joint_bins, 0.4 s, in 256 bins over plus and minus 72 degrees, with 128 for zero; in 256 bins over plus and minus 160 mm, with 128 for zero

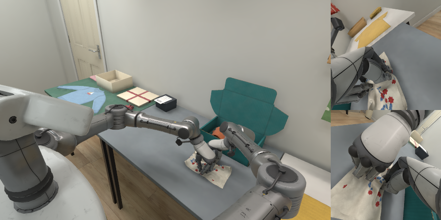R joints 82 32 -81 67 120 -54 -54, 722 -17 18, 0 -1 -100, -4 100 -1, 0, tips 16 38 135, 24 54 136, 9 53 136, -11 51 132. L joints 68 35 -66 94 89 -56 -23, 638 -22 18, 0 1 -100, -3 100 1, 0, tips 16 -37 136, 25 -51 135, 8 -53 137, -11 -52 131. Torso joints 640. Base. Camera 52 -313 724, 63 58 -51, 68 -73 1

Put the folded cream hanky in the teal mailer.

132 131 127 132 131 128 130 0 128 128 128 128 128 128 128 128 128 128 128 128 130 130 130 131 130 126 130 0 128 128 128 128 128 128 128 128 128 128 128 128 126 128 128 128
